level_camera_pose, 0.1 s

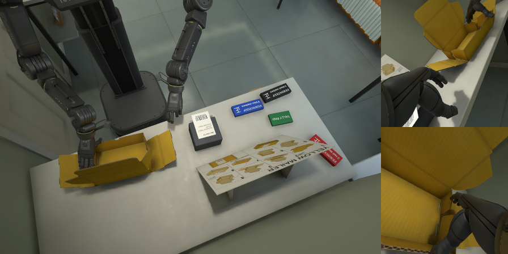R -384 926 255, 0 100 -4, -8 -4 -100, 81, tips 13 -31 89, 18 109 90, 3 110 91, -11 110 88, -25 104 71. L -78 910 439, -2 99 -14, 12 14 98, 52, tips 13 -7 105, 20 -72 105, 5 -72 105, -8 -34 56, -18 -33 50. Base. Camera 1740, 0 92 39, 100 0 0
R404731314500600496492496400081t500500500i500500500m500500500r500500500l500500500 L480727360498599486512514598052t500500500i500500500m500500500r500500500l500500500 B500500500

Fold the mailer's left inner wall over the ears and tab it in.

R404732313500600496492496400081t500510508i500494504m500496502r500494505l501497504 L481728360498599486512514598052i500500501
